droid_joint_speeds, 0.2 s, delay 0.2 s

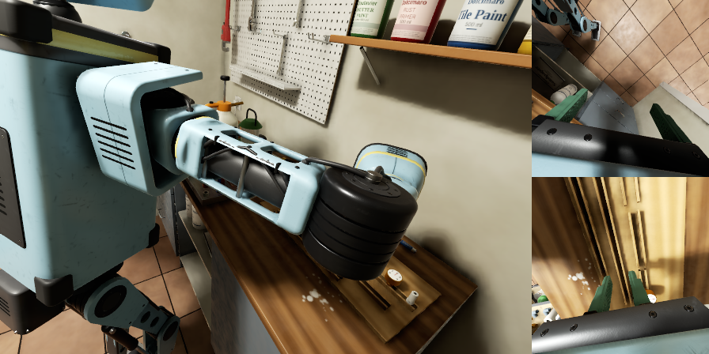R joints 104 106 -103 104 -93 81 -60, 255 -622 117, 0 0 -100, 84 -54 0, 30. L joints -13 68 41 134 86 -113 31, 252 448 194, 0 -1 -100, 0 100 -1, 110. Torso joints 502. Base. Camera -287 -562 538, 81 31 -50, 42 -90 12

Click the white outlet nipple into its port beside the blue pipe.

[0.06, -0.14, -0.15, -1.00, 0.20, -0.11, -0.88, 0.73, 0.01, 0.00, 0.02, 0.01, 0.01, -0.01, 0.00, 0.00, -0.003, 0.000, 0.000, 0.00]
